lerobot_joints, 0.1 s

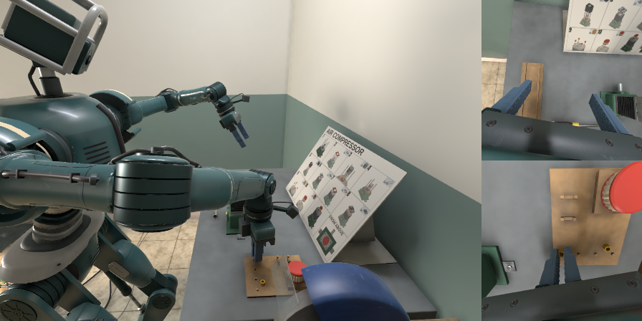R joints 97 23 -117 86 -81 67 47, 496 -106 28, -1 0 -100, 21 -98 -1, 9. L joints 91 72 -78 116 -101 76 34, 491 309 212, 49 -9 -87, -18 -98 0, 98. Torso joints 392. Base. Camera 432 -598 497, 4 92 -38, 100 -5 -1
{"right_j1.pos": 96.8, "right_j2.pos": 23.4, "right_j3.pos": -116.8, "right_j4.pos": 86.2, "right_j5.pos": -80.9, "right_j6.pos": 66.6, "right_j7.pos": 47.1, "right_grip.pos": 8, "left_j1.pos": 90.7, "left_j2.pos": 72.1, "left_j3.pos": -78.3, "left_j4.pos": 115.9, "left_j5.pos": -101.3, "left_j6.pos": 76.1, "left_j7.pos": 34.5, "left_grip.pos": 90, "t1.pos": 392.3, "forward.pos": 0.0, "left.pos": 0.0, "turn_left.pos": 0.0}

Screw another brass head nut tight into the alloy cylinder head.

{"right_j1.pos": 100.4, "right_j2.pos": 22.9, "right_j3.pos": -116.3, "right_j4.pos": 87.0, "right_j5.pos": -78.2, "right_j6.pos": 68.5, "right_j7.pos": 39.8, "right_grip.pos": 6, "left_j1.pos": 90.9, "left_j2.pos": 72.1, "left_j3.pos": -78.2, "left_j4.pos": 115.8, "left_j5.pos": -101.1, "left_j6.pos": 76.3, "left_j7.pos": 34.4, "left_grip.pos": 90, "t1.pos": 391.1, "forward.pos": 0.0, "left.pos": 0.0, "turn_left.pos": 0.0}
